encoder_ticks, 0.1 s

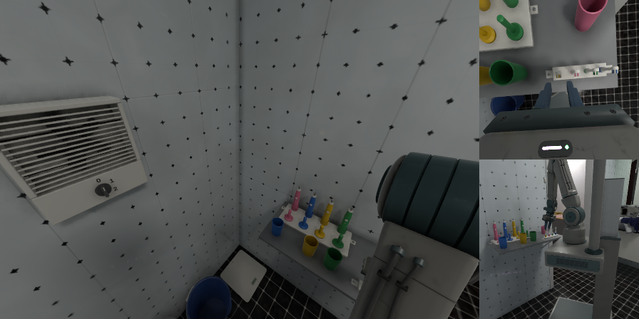R joints 9 15 -37 141 61 16 -71, 353 -249 104, 29 -17 -94, -49 -87 0, 30. Torso joints 516. Base. Camera 13 164 734, 86 13 -48, 15 -99 0
2145,2221,1624,3647,2741,2226,1236,30,516,0,0,2048

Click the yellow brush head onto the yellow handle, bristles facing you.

2163,2235,1643,3643,2778,2223,1202,30,516,0,0,2048
